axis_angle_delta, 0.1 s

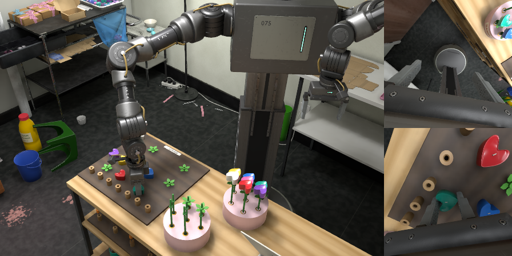R 469 -502 29, -1 0 -100, -97 -24 1, 37. L 364 130 321, 0 0 -100, 0 -100 0, 110. Camera 1430 -232 1043, -80 -6 -60, -7 100 0

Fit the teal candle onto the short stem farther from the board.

right position: 0.0 0.1 0.9; gripper: 3.1
left position: 0.0 0.0 0.0; rotation: -0.21 -0.02 0.98 0.1
